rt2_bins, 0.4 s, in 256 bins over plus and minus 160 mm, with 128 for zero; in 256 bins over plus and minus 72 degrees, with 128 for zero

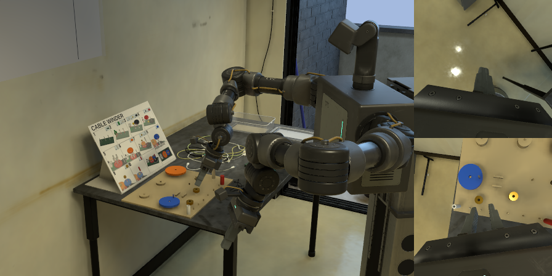R 516 -323 102, 41 -9 -91, -22 -98 -1, 26. L 507 291 202, 42 0 -91, 0 -100 0, 0. Base. Camera 699 1454 925, -11 -93 -34, -99 12 0

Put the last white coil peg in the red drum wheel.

0 157 180 113 128 128 138 195 128 128 128 128 128 128 255 128 128 128
